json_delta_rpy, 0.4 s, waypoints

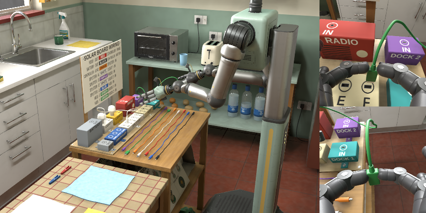R 537 -154 143, 86 9 -50, 10 -100 -1, 10, tips 0 -14 127, 23 77 145, 0 13 130, -23 77 145. L 670 41 106, 92 9 -38, 10 -100 -1, 10, tips 0 15 129, 23 -78 145, 0 -12 131, -23 -77 145. Base. Camera -407 2015 947, 41 -83 -37, -90 -44 1

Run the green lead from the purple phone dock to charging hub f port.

{"right": {"position": {"x": -0.2, "y": 0.4, "z": 0.2}, "grip": 0.00, "thumb": {"thumb_x": 0.0, "thumb_y": 11.8, "thumb_z": -7.0}, "index": {"index_x": 0.0, "index_y": 0.8, "index_z": 0.1}, "middle": {"middle_x": 0.0, "middle_y": -19.2, "middle_z": -11.2}, "ring": {"ring_x": 0.0, "ring_y": -0.1, "ring_z": 0.1}}, "left": {"position": {"x": -2.6, "y": 4.9, "z": -17.0}, "rotation": {"roll": -2.6, "pitch": -0.2, "yaw": -1.0}, "grip": 0.00, "thumb": {"thumb_x": 0.0, "thumb_y": -6.9, "thumb_z": -4.7}, "index": {"index_x": 0.0, "index_y": 0.2, "index_z": 0.2}, "middle": {"middle_x": 0.0, "middle_y": 9.2, "middle_z": -5.2}, "ring": {"ring_x": 0.0, "ring_y": 0.1, "ring_z": 0.1}}}
